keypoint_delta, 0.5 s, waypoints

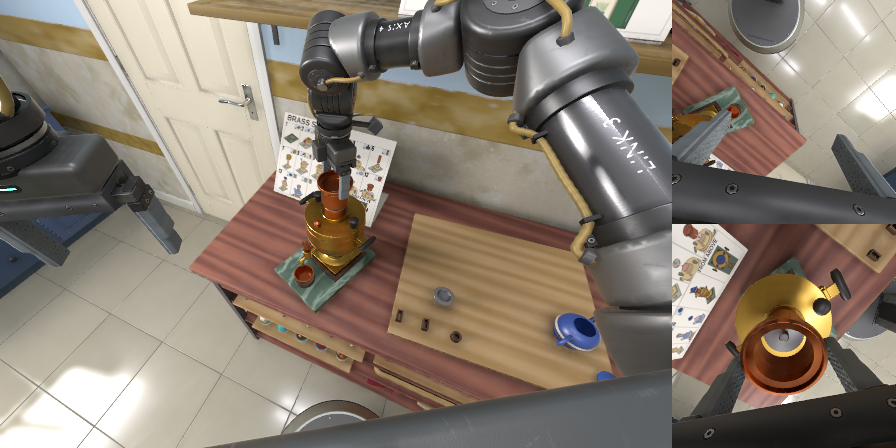R -3 416 480, 0 100 0, 42 0 -91, 84. L -242 238 167, 0 100 0, -99 0 -13, 110. Camera 1539, 0 77 64, 100 0 0

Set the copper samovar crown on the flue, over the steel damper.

R501513499504500491495500511 L500500500
